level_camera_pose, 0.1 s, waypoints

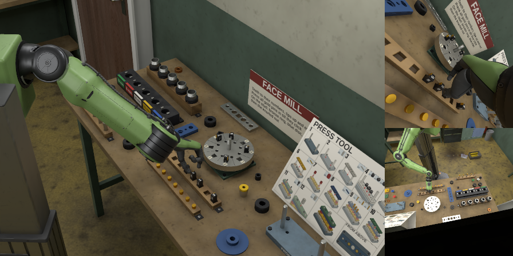R -5 1192 1278, 22 94 -27, 83 -3 55, 15, tips 15 26 125, 16 68 125, 7 44 74, -10 41 66. Base. Camera 2063, 0 62 78, 100 1 0
R499798570522594473583497555015t500500500i500500500m500500500r500500500 B500500500

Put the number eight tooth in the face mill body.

R499799570522594473583497555015r500500499
